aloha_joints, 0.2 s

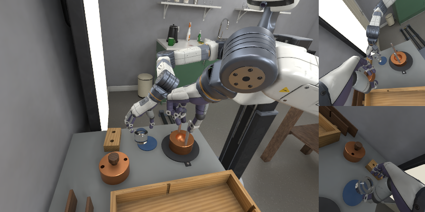R joints 79 4 -85 84 -137 82 -105, 586 108 89, 0 0 -100, 99 10 0, 69, tips 15 5 125, 21 88 125, 4 90 125, -12 90 122, -27 90 109. L joints 115 71 -99 96 125 -77 -45, 499 324 274, 0 0 -100, -34 94 0, 22, tips 15 -28 124, 23 -65 125, 6 -65 125, -10 -40 66, -22 -39 59. Torso joints 679. Camera 655 618 529, -22 -81 -54, -97 22 7
[2.006, 1.240, -1.729, 1.667, 2.187, -1.345, -0.782, 0.23, 0.015, -0.028, 0.124, 0.023, -0.065, 0.125, 0.006, -0.065, 0.125, -0.010, -0.040, 0.066, -0.022, -0.039, 0.059, 1.370, 0.066, -1.485, 1.459, -2.396, 1.436, -1.839, 0.72, 0.015, 0.005, 0.125, 0.021, 0.088, 0.125, 0.004, 0.090, 0.125, -0.012, 0.090, 0.122, -0.027, 0.090, 0.109, 0.679]

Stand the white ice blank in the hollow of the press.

[2.006, 1.240, -1.729, 1.667, 2.187, -1.345, -0.781, 0.23, 0.015, -0.028, 0.124, 0.023, -0.065, 0.125, 0.006, -0.065, 0.125, -0.010, -0.040, 0.065, -0.021, -0.039, 0.059, 1.363, 0.069, -1.492, 1.459, -2.401, 1.422, -1.843, 0.68, 0.015, 0.009, 0.125, 0.021, 0.087, 0.125, 0.004, 0.088, 0.125, -0.012, 0.089, 0.122, -0.027, 0.091, 0.108, 0.679]
